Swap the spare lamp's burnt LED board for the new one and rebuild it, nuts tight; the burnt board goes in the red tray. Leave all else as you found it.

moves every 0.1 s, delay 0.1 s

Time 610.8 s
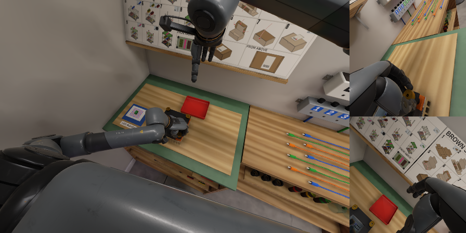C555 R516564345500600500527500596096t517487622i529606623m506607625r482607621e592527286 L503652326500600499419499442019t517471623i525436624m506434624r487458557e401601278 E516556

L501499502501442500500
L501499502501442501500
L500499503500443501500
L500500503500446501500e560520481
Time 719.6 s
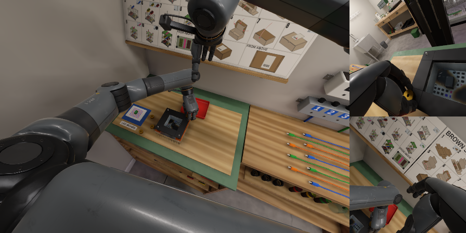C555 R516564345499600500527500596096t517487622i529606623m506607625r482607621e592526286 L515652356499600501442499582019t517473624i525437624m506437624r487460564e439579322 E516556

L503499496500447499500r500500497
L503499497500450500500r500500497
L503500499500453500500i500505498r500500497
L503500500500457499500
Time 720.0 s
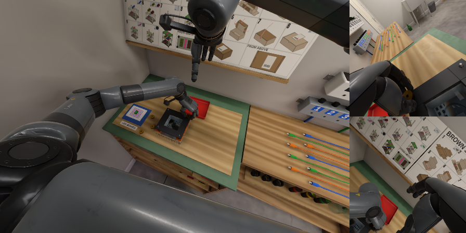C555 R516564345500600500527500596096t517487622i529606623m506607625r482607621e592526286 L516652356498600500402498518018t516472623i525439624m506436624r487460561e421581316 E516556

L502499500501459498500r500499497
L501499501501459499500
L501499502501456499500
L501499502501451499500m500508497r500499499
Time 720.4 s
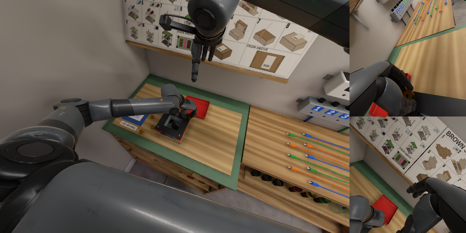C555 R516564345500600500527500596096t517487622i529606623m506607625r482607621e592526286 L517652356499600500410499457018t517472623i525438624m506436624r487459557e416590307 E516556

L501499502501448500500
L501499501501446500500
L500500501501444500500
L500500500501444500500
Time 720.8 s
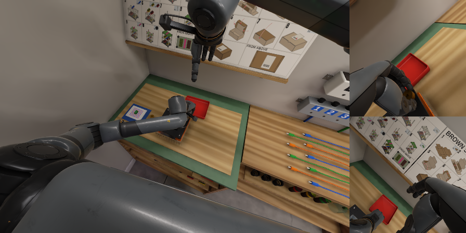C555 R516564345500600500527500596096t517487622i529606623m506607625r482607621e592526286 L517652356500600500457500410018t517471623i525438624m506436624r487458557e423603298 E516556

L500500500500445501500
L499500501500445501500e558509493
L499500502500449501500
L499500501500469502500
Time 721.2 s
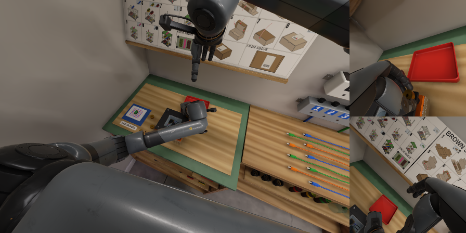C555 R516564345500600500527500596096t517487622i529606623m506607625r482607621e592526286 L516653356501600500547500412018t517471623i525438624m506435624r486458557e451612291 E516556

L500500500500489501500
Lt501487497i500506499r500499500
Lt501490497i500504499m500507498
Lt501492498i500503499m500505498
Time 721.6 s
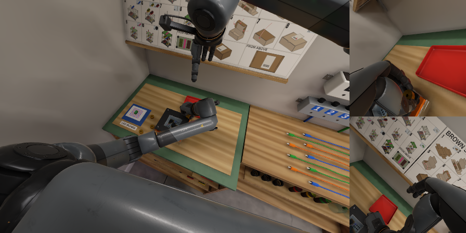C555 R516564345500600500527500596096t517487622i529606623m506607625r482607621e592527286 L517653356500600501563500422018t517472623i525438624m506436624r486457557e455612291 E516556

L499500500500501501500t500497499i500501499m500502499
Lt500499500i500499500m500499500r500501500
L499499500500501500500t500501500i500499500m500498500
L498499500499505500500t500501500i500498500m500498500
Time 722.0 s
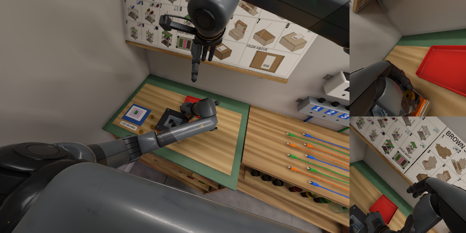C555 R516564345499600500527500596096t517487622i529606623m506607625r482607621e592527286 L516652356500600501562501421021t517473624i525437624m506434624r486457557e454612291 E516556

L499499499499524500500t500502500i500497500m500498500
L500498498500543500500t500505500i501494500m500495500r500500502e452498505
L499497498501552500500t500505499i501494500m500495500r500501505
L499497498500554499500t500504500i500495501r500501505
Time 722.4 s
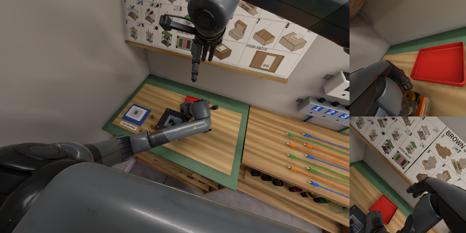C555 R516564345499600500527500596096t517487622i529606623m506607625r482607621e592527286 L516652356499600500522500402029t517477624i525432624m506430624r487458558e438611293 E516556

L500498499499555499500t500501500r500501506e449479513
L501499500500554499500r500501505
L500499500500554499500i500499500
L500498500499554499500r500500502
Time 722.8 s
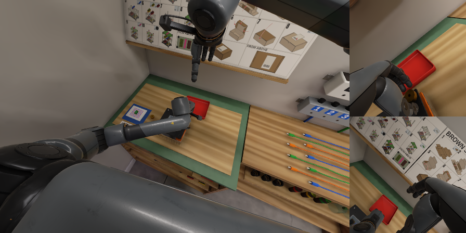C555 R516564345499600500527500596096t517487622i529606623m506607625r482607621e592527286 L516651356499600500444499417035t517479623i526428625m506428624r487460565e419600300 E516556

L500498499499551499500r500500501
L501499498500548499500
L501499498500545499500
L501498499499543499500
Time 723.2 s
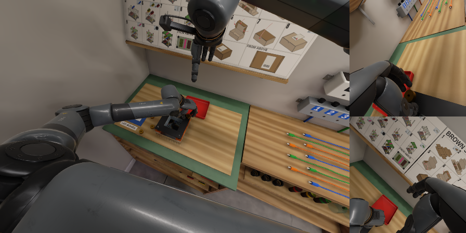C555 R516564345500600500527500596096t517487622i529606623m506607625r482607621e592527286 L516651356499600501402499478035t517479623i526427625m506428624r487460566e417583313 E516556

L501498499499544500500
L501498498499546500500
L499498499499550499500
L499500500499552499500
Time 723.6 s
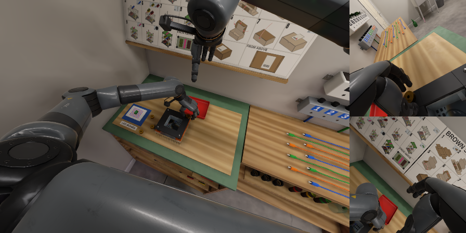C555 R516564345500600500527500596096t517487622i529606623m506607625r482607621e592527286 L516651356499600501410499544035t517479623i526427625m506428624r487460566e430579320 E516556

L500502502499553500500
L500503502499550500500
L500501500499531500500
L500500499500512501500
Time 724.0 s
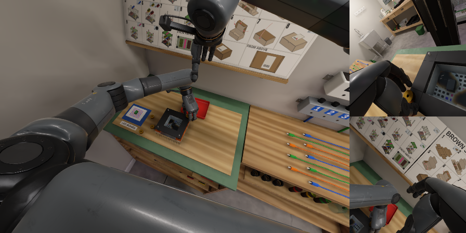C555 R516564345500600500527500596096t517487622i529606623m506607625r482607621e592526286 L515652356500600500458500591035t517479623i526427625m506428624r487460566e448578323 E516556

hold
hold
hold
hold
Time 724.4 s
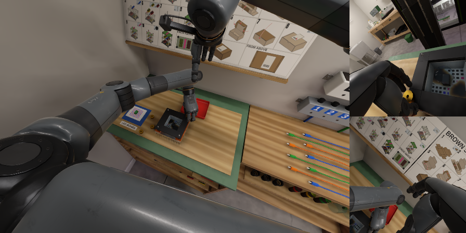C555 R516564345500600500527500596096t517487622i529606623m506607625r482607621e592527286 L515652356500600500467500595035t517479623i526427625m506428624r487460566e452577323 E516556

hold
L501500500
hold
hold
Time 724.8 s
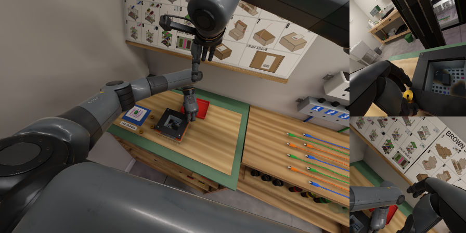C555 R516564345499600500527500596096t517487622i529606623m506607625r482607621e592527286 L515652356499600500467500594035t517479623i526427625m506428624r487460566e451577323 E516556

hold
hold
L500499500500499500500t500495500i499506500m500505500
L500499500t500490500m500510500
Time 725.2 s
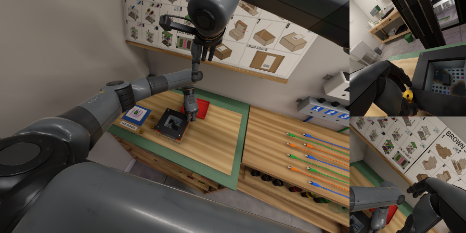C555 R516564345499600500527500596096t517487622i529606623m506607625r482607621e592527286 L516652356499600500467500594032t517478623i526429625m506429624r487460566e451577323 E516556

L500500500500499499500t500496500i499506500m500504500
L500500500500498499500t500496500i499506500m500505500
Li500502499m500501499
L500500499500495500500t501491498i500504499m500504499r500500498
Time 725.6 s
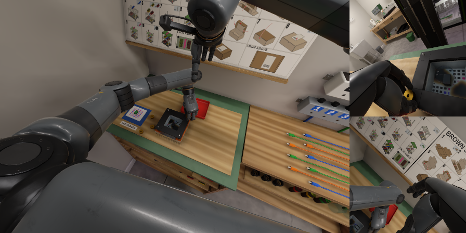C555 R516564345500600500527500596096t517487622i529606623m506607625r482607621e592527286 L516652356500600500465500594021t517473624i525436625m506435625r487460566e451577323 E516556

L501499498500477500500t501485495i500506497m500506497r500500497e473502499
L502498497500457500500t501484495i500506498m500506497r500500497
L502498496500448500500t502483495i499507498m500507498r500500497
L503498496500447500500r500500497e448502487
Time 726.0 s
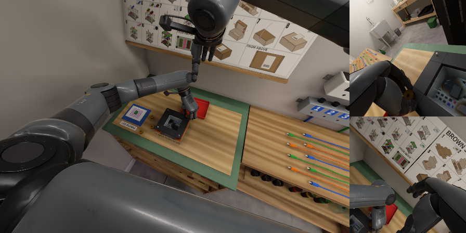C555 R516564345499600500527500596096t517487622i529606623m506607625r482607621e592527286 L516652356499600501421499561019t516472623i525437624m506436624r487460563e433579320 E516556

L503499497500450500500r500500497
L503500498500453499500r500500497
L502500499500456499500
L502500499500459499500r500499498
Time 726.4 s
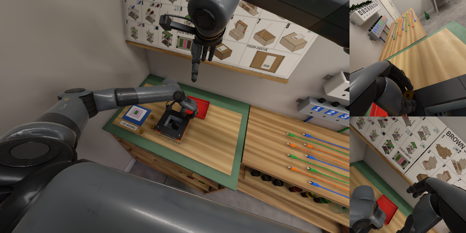C555 R516564345499600500527500596096t517487622i529606623m506607625r482607621e592527286 L516652356499600500400499494018t516472623i525438624m506437624r487460559e418580315 E516556

L502499500500459499500e489527477
L501499501500457499500
L501499501501451500500r500499498
L501499501501447500500
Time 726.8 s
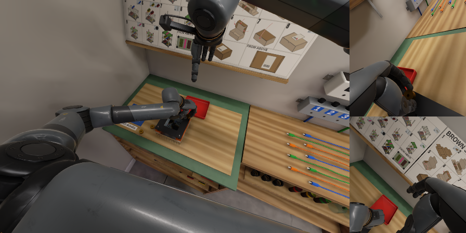C555 R516564345500600500527500596096t517487622i529606623m506607625r482607621e592527286 L516652356500600499425499434018t516472623i525437624m506437624r487458557e417594304 E516556

L501500501501445500500
L501500500501444500500
L501500500501445501500e548525486
L501500500500445501500
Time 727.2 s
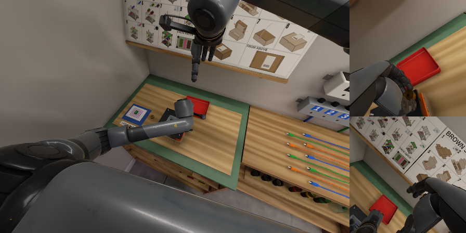C555 R516564345500600500527500596096t517487622i529606623m506607625r482607621e592527286 L516652356501600500498500400018t516472623i525437624m506437624r486458556e433608295 E516556

L500500501500445501500
L500500502500450501500e555503496
L500500501500469501500
L500500501500489501500
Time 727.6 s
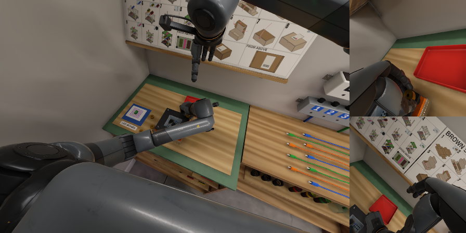C555 R516564345500600500527500596096t517487622i529606623m506607625r482607621e592527286 L516652357501600500559499419018t516472623i525437624m506436624r486458556e450611293 E516556

hold
hold
Lt503487497i500504499m500506498
Lt501496499i500502499m500502499
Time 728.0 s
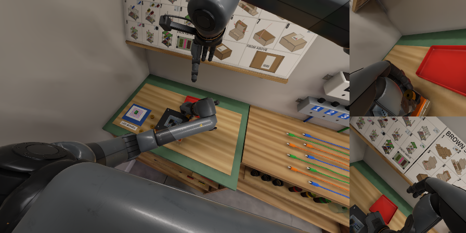C555 R516564345500600500527500596096t517487622i529606623m506607625r482607621e592527286 L516652357500600500562500421018t516472623i525437624m506437624r486458556e453611292 E516556

L500500501500501500500t500501500i500499500m500499500
L500499501500506500500t500501500i500499500m500498500
L501499499500524500500t500501500i500498500m500498500
L501498498500543500500t500501500i500497500m500498500
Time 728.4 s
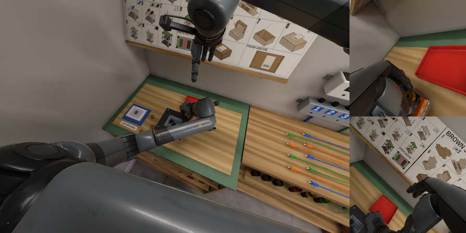C555 R516564345499600500527500596096t517487622i529606623m506607625r482607621e592527286 L516652356500600500548500412023t516474623i525436624m506434624r486458556e448611293 E516556

L499497498500552500500t500505500i501494500m500494500r500501502e444491508
L499497499500554499500t500505500i501494501m500493500r500501505
L499499499500554499500i500495501m500495500r500502506e450478513
L500499500500554499500r500501506
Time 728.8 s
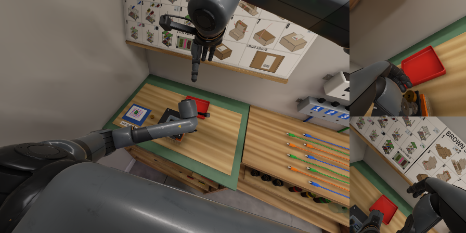C555 R516564345500600500527500596096t517487622i529606623m506607625r482607621e592527286 L517651356500600500470500405034t516479623i526429625m506427624r487459561e426605297 E516556

L500499500500554499500r500500505
L500499500500554499500t501500500r500500504e474457528
L500499499500551499500
L500499500499547499500
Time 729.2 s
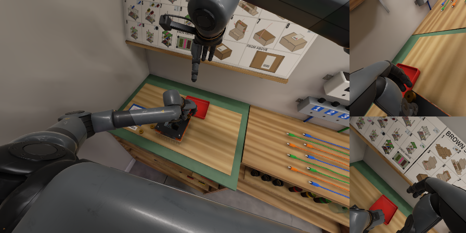C555 R516564345500600500527500596096t517487622i529606623m506607625r482607621e592527286 L516651356500600501410500455035t517479623i526428625m506427624r487460566e415588308 E516556

L500499499499543500500
L501498499499541500500e517478521
L501498499499543500500
L501498499499546499500
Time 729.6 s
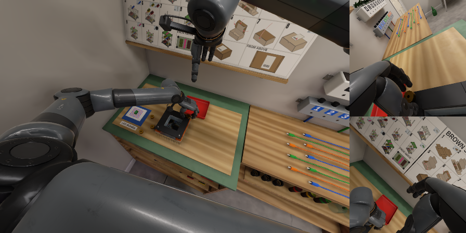C555 R516564345500600500527500596096t517487622i529606623m506607625r482607621e592527286 L516651356499600501401499510035t517479623i526428625m506427624r487460566e418578316 E516556

L500498500499549499500
L499500500499552500500
L499502501500553500500
L500503501499550500500
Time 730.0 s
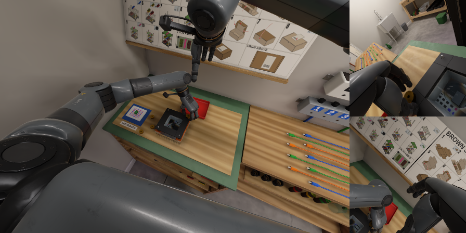C555 R516564345500600500527500596096t517487622i529606623m506607625r482607621e592527286 L516652356501600501442500581035t517479623i526428625m506427624r487460566e441577323 E516556

L500501500499531500500
L500499500500511501500
L499499500500502501500
hold
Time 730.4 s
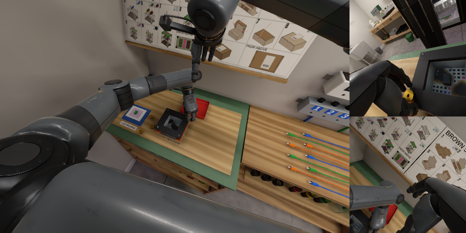C555 R516564345499600500527500596096t517487622i529606623m506607625r482607621e592527286 L515652356501600500467500594035t517479623i526428625m506427624r487460566e451576324 E516556

hold
Lt500498500i500504500m500503500
L501500499500499501500t500492500i499506500m500508500
L500500499500498501500t500490500i499506500m500510500
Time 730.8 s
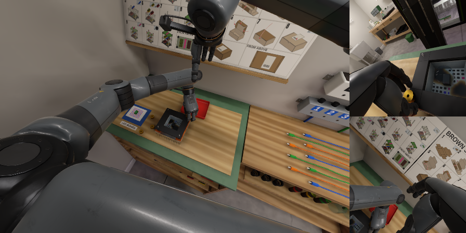C555 R516564345499600500527500596096t517487622i529606623m506607625r482607621e592527286 L516652356500600500466500594029t517476623i525431625m506431625r487460566e451576324 E516556

Lt500496500i499506500m500505500
L499500499500499500500t500500499i500502500m500499500
L500500498500495500500t501494499i500503499m500502499r500500499
L501499498500476500500t501487497i500505498m500505498r500500497e472501500
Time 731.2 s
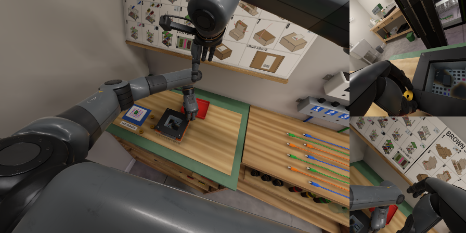C555 R516564345500600500527500596096t517487622i529606623m506607625r482607621e592527286 L516652356499600500462500592022t517474623i525436625m506435624r487460566e449577324 E516556

L502499497500456500500t502483495i499507497m500507497
L502499496500448500500r500500497
L502499496500447500500t502482495i499507498m500507498r500500497
L502499497500450500500r500500497e457497488
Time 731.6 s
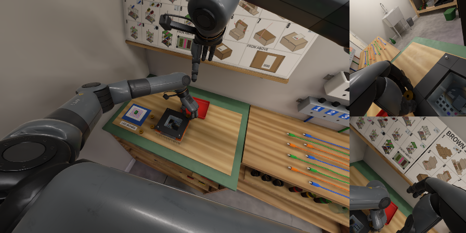C555 R516564345500600500527500596096t517487622i529606623m506607625r482607621e592526286 L516652355498600500415499552019t516473623i525438624m506436624r487460563e433578321 E516556

L502500498501454499500t504483496r500500497
L502500499501457499500r500500497
L502500500500460499500
L501500501500459499500r500499498e488527478
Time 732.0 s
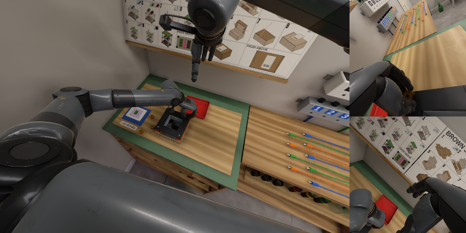C555 R516564345499600500527500596096t517487622i529606623m506607625r482607621e592527286 L516652356499600500402499480018t515472623i525438624m506436624r487460559e416579315 E516556

L500499501501456500500
L500499501501452500500
L500500501501447500500m500508497r500499499
L500500500501445500500
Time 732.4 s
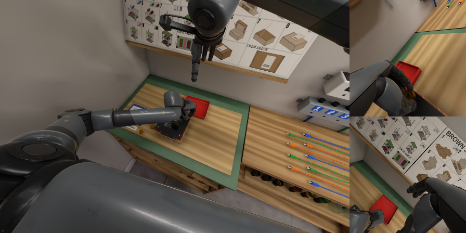C555 R516564345499600500527500596096t517487622i529606623m506607625r482607621e592527286 L516652356500600499439499421018t516472623i525437624m506436624r487459557e418596303 E516556

L500500500501444501500
L500501499501444501500e548527486
L500501499501444501500
L499500501500445501500
